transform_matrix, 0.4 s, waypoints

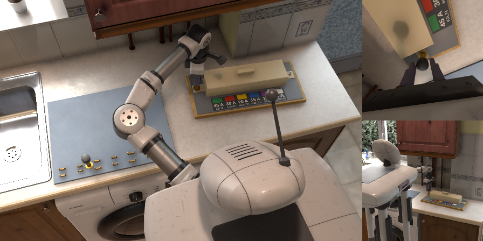R 757 -105 95, 1 0 -100, -94 35 -1, 35. Base. Camera -58 200 1252, 49 -14 -86, -30 -95 -1
matrix: -0.354 -0.935 0.008 0.757 -0.935 0.354 -0.004 -0.105 0.001 -0.008 -1.000 0.095; gripper: 0.035
base: 0.000 0.000 0.000

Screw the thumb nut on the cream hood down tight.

matrix: 0.514 -0.858 0.003 0.757 -0.858 -0.514 0.000 -0.105 0.001 -0.003 -1.000 0.095
